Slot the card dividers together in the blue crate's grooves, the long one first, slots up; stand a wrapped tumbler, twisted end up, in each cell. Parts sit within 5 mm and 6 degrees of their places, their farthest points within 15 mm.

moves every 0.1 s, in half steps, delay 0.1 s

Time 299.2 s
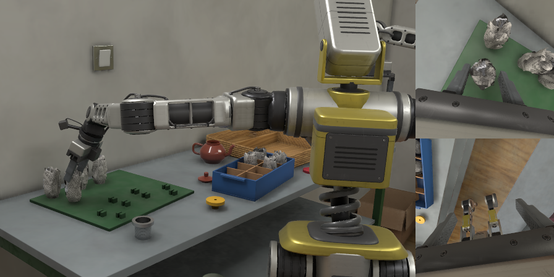C514 R627566661500600500600500492110e688524625 L404624632460591513531500595053e462562564

L563444525500514500500
L587458535500520500500e507498479
L599474538500522500500e504502487
L603484539500524500500e503500492
L603488539500524500500
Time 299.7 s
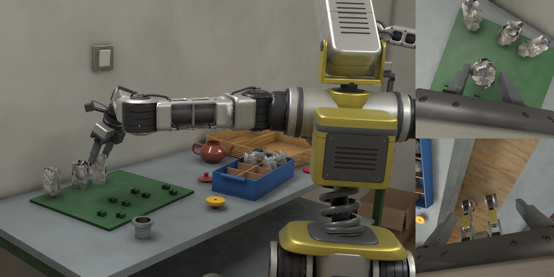C514 R627566661500600500600500492110e688524625 L424613639462590519546500589053e464561559

L603488539500524500500
L606486539500524500500e496504518
L606486539501522499500e493506524
L604486540501522499500e490502532
L603488539499524499500e487496544
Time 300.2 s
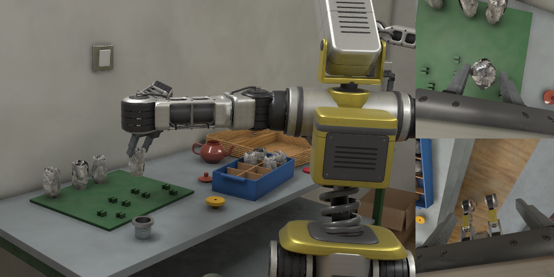C514 R627566661500600500600500492110e688524625 L453610649467590527564500577053e463561562

L604488538499524499500e488498551
L604486538500524500500e488500556
L603484539500524500500e490500566
L603486539500524500500
L606488539501524499500
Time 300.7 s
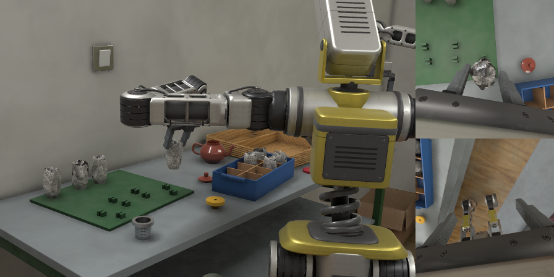C514 R627566661500600500600500492110e688524625 L481606660474590533579501561053e460560577

L606488539501524499500
L604486538500522500500
L604486538500522500500
L604486538500524500500
L604486538499524499500
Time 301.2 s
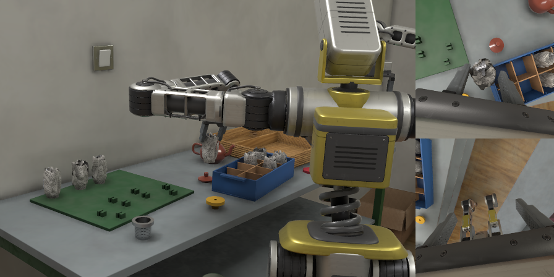C514 R627566661500600500600500492110e688524625 L509603670481590539590501543053e462559602

L604486538499524499500e543484598
L604490538500524500500
L604496538503524500500
L603510536501522499500
L595522533501520499500
